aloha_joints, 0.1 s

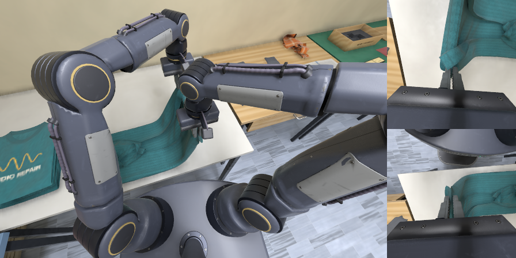R joints -39 10 5 114 -16 71 41, 292 -55 241, 0 0 -100, -18 98 0, 8. L joints -32 46 -1 62 -17 83 45, 523 -16 243, 0 0 -100, -18 98 0, 4. Torso joints 491. Base. Camera 40 -9 689, 51 -7 -86, -13 -99 0
[-0.558, 0.805, -0.017, 1.083, -0.291, 1.446, 0.790, 0.04, -0.673, 0.169, 0.088, 1.996, -0.286, 1.240, 0.707, 0.07, 0.491, 0.000, 0.000, 0.000]

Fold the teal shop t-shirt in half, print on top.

[-0.557, 0.804, -0.017, 1.086, -0.291, 1.444, 0.789, 0.00, -0.674, 0.170, 0.089, 1.995, -0.286, 1.241, 0.709, 0.04, 0.491, 0.000, 0.004, 0.000]
